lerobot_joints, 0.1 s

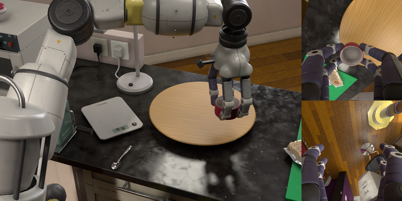R joints 28 137 -3 108 -40 102 100, 337 -647 305, 0 0 -100, 0 100 0, 202, tips 29 -117 235, 29 116 235, -29 116 235, -29 -116 235. L joints -27 135 23 79 -49 87 101, 695 661 141, 0 -1 -100, -4 100 -1, 55, tips 30 40 234, 29 -41 234, -29 -41 234, -29 40 234. Torso joints 449. Camera 275 -476 1011, 12 81 -58, 99 -16 -3
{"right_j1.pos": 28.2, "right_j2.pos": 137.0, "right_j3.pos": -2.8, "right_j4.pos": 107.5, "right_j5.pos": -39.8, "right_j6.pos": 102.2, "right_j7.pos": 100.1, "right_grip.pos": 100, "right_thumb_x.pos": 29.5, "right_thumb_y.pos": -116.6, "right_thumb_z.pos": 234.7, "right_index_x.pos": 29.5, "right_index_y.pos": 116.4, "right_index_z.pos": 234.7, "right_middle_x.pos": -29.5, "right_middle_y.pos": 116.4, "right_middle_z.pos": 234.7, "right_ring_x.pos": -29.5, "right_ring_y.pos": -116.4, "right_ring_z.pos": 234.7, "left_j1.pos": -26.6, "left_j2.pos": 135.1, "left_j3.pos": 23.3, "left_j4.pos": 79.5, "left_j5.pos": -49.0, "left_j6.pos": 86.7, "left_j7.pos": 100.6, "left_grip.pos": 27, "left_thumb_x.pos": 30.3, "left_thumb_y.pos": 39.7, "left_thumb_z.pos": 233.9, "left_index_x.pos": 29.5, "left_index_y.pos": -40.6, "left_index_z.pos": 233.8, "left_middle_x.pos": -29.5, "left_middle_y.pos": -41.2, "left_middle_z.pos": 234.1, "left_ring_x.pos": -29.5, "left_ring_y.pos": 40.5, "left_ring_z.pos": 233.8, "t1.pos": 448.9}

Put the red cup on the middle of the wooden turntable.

{"right_j1.pos": 28.1, "right_j2.pos": 137.0, "right_j3.pos": -2.8, "right_j4.pos": 107.5, "right_j5.pos": -39.9, "right_j6.pos": 102.2, "right_j7.pos": 100.1, "right_grip.pos": 100, "right_thumb_x.pos": 29.5, "right_thumb_y.pos": -116.6, "right_thumb_z.pos": 234.7, "right_index_x.pos": 29.5, "right_index_y.pos": 116.3, "right_index_z.pos": 234.7, "right_middle_x.pos": -29.5, "right_middle_y.pos": 116.3, "right_middle_z.pos": 234.7, "right_ring_x.pos": -29.5, "right_ring_y.pos": -116.3, "right_ring_z.pos": 234.7, "left_j1.pos": -24.8, "left_j2.pos": 134.7, "left_j3.pos": 20.3, "left_j4.pos": 79.1, "left_j5.pos": -49.0, "left_j6.pos": 86.6, "left_j7.pos": 112.2, "left_grip.pos": 20, "left_thumb_x.pos": 29.5, "left_thumb_y.pos": 28.8, "left_thumb_z.pos": 230.6, "left_index_x.pos": 29.5, "left_index_y.pos": -24.5, "left_index_z.pos": 229.6, "left_middle_x.pos": -29.5, "left_middle_y.pos": -24.9, "left_middle_z.pos": 229.5, "left_ring_x.pos": -29.5, "left_ring_y.pos": 25.0, "left_ring_z.pos": 229.5, "t1.pos": 449.3}
